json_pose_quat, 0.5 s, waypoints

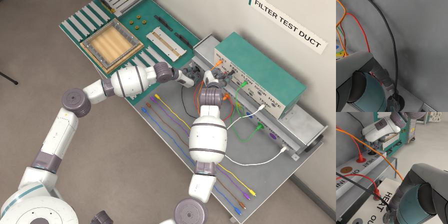R 1104 70 272, 87 -11 -48, 1 98 -20, 0, tips 24 43 154, 26 63 155, 9 56 80. L 1104 291 53, 89 24 -40, 1 85 52, 0, tips 22 -44 153, 30 -71 155, 9 -56 79. Base. Camera 546 -370 1479, 18 37 -91, 75 -65 -12
{"right": {"position": [1.104, 0.070, 0.272], "rotation": [0.504, -0.045, 0.858, -0.090], "gripper": 0.000, "thumb": [0.024, 0.043, 0.154], "index": [0.026, 0.063, 0.155], "middle": [0.009, 0.056, 0.080]}, "left": {"position": [1.104, 0.291, 0.053], "rotation": [0.499, 0.144, 0.823, 0.231], "gripper": 0.000, "thumb": [0.022, -0.044, 0.153], "index": [0.030, -0.071, 0.155], "middle": [0.009, -0.056, 0.079]}, "base": [0.000, 0.000, 0.000]}

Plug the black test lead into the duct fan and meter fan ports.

{"right": {"position": [1.105, 0.065, 0.270], "rotation": [0.506, -0.045, 0.857, -0.090], "gripper": 0.013, "thumb": [0.021, 0.035, 0.153], "index": [0.023, 0.084, 0.154], "middle": [0.008, 0.054, 0.093]}, "left": {"position": [1.101, 0.293, 0.052], "rotation": [0.497, 0.146, 0.824, 0.231], "gripper": 0.005, "thumb": [0.021, -0.039, 0.153], "index": [0.026, -0.075, 0.154]}, "base": [0.001, 0.000, 0.000]}
